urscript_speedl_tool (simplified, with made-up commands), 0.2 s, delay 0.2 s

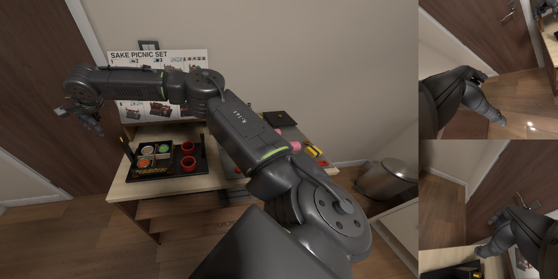R -397 308 378, -1 100 -3, -89 0 46, 37, tips 13 5 104, 12 74 105, 5 36 62, -8 34 55, -18 33 49. L -505 168 -36, 0 100 0, 67 0 -74, 81, tips 13 10 103, 18 -89 104, 3 -90 105, -11 -90 102, -24 -88 86. Base. Head -42 43. Camera 1330, 0 68 74, 100 0 0

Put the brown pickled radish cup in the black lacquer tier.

right: speedl(in_tool([-0.157, -0.140, 0.010, -0.01, -0.01, 0.37]), a=5)
right: rq_move(124)
right: set_thumb([0.000, 0.000, 0.000])
right: set_index([0.000, 0.000, 0.000])
right: set_middle([0.000, 0.000, 0.000])
right: set_ring([0.000, 0.000, 0.000])
right: set_little([0.000, 0.000, 0.000])
left: speedl(in_tool([0.000, 0.000, 0.000, 0.00, 0.00, 0.00]), a=5)
left: rq_move(0)
left: set_thumb([0.000, 0.000, 0.000])
left: set_index([0.000, 0.000, 0.000])
left: set_middle([0.000, 0.000, 0.000])
left: set_ring([0.000, 0.000, 0.000])
left: set_little([0.000, 0.000, 0.000])
set_base([0.000, 0.000, 0.00])
set_head([0.00, 0.00])
